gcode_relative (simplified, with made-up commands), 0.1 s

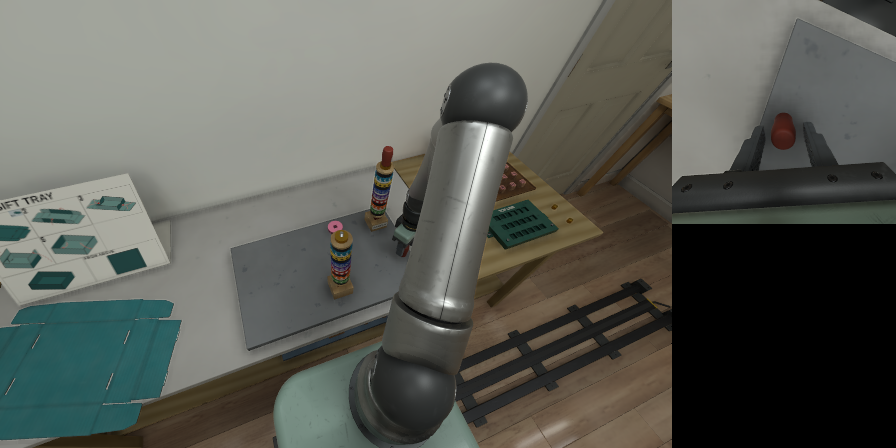R 400 -242 65, 0 0 -100, -45 90 0, 45. Base. Head -19 52. Camera 3 125 818, 58 -20 -79, -33 -94 0

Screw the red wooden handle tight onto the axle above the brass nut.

G91 G1 X-0.2 Y0.0 Z-2.2
